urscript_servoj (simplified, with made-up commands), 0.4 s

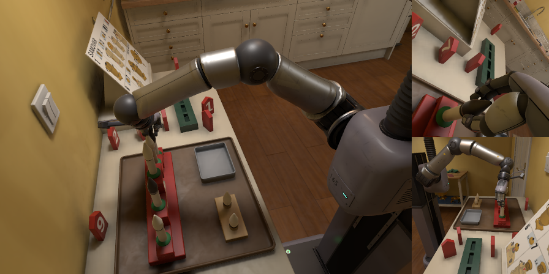R joints 133 -1 -11 68 -29 -76 112, 548 -304 140, 0 0 -100, -33 -94 0, 20, tips 13 22 104, 20 54 106, 5 54 105, -8 34 55. Torso joints 689. Base. Camera 471 297 666, -10 -72 -68, -98 20 -6
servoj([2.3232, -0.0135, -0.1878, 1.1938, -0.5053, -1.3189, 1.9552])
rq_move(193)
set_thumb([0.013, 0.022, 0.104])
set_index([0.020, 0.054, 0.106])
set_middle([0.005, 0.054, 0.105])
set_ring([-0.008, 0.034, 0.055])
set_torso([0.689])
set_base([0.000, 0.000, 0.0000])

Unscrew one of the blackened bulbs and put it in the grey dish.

servoj([2.4476, 0.0031, -0.1485, 1.4187, -0.6490, -1.0464, 1.7872])
rq_move(247)
set_thumb([0.013, 0.028, 0.103])
set_index([0.019, 0.049, 0.104])
set_middle([0.005, 0.050, 0.104])
